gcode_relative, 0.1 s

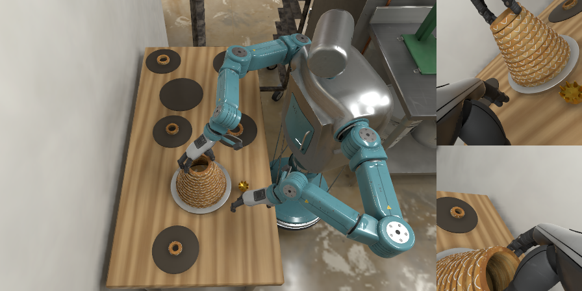R 591 110 1065, 2 0 -100, 99 14 2, 86, tips 15 -5 125, 21 97 127, 4 95 125. L 450 276 973, 0 0 -100, -97 25 0, 96, tips 15 14 122, 21 -106 124, 4 -109 124. Base. Camera 679 612 1976, -16 -51 -84, -96 29 1

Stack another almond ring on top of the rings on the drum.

T1 G91 G1 X-0.1 Y-0.6 Z4.9 A0.0 B0.0 C0.0 S87.9
T1 M100 (thumb) -0.1 -1.2 -0.1
T1 M100 (middle) 0.2 0.9 0.0
